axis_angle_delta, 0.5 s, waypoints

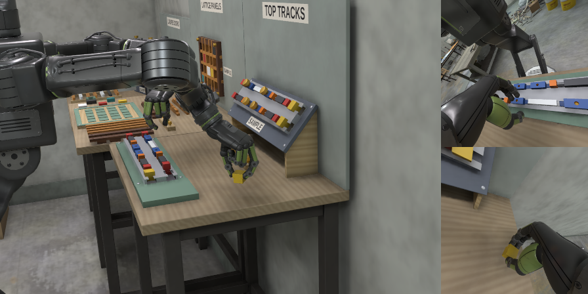R 519 -180 60, 1 1 -100, 80 -60 1, 21, tips 15 27 124, 23 64 125, 6 63 125, -10 40 59, -21 40 54. L 402 217 113, 0 0 -100, 86 51 0, 30, tips 15 -24 124, 24 -69 125, 6 -70 125, -10 -40 66, -21 -39 60. Base. Camera 102 -1449 516, 27 92 -28, 95 -30 -6

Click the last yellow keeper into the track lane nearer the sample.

right position: -7.4 9.1 0.6; rotation: 0.20 0.07 0.98 17.8; gripper: 0.6; thumb: 0.2 2.6 -0.9; index: -0.1 -1.1 -0.4; middle: -0.1 -1.3 -0.6; ring: 0.0 0.1 -0.2; little: 0.0 0.2 -0.3
left position: 0.0 0.0 0.0; rotation: 0.32 -0.62 -0.71 0.1; thumb: 0.0 0.0 0.0; index: 0.0 0.0 0.0; middle: 0.0 0.0 0.0; ring: 0.0 0.0 0.0; little: 0.0 0.0 0.0
base: 0.0 0.0 0.0
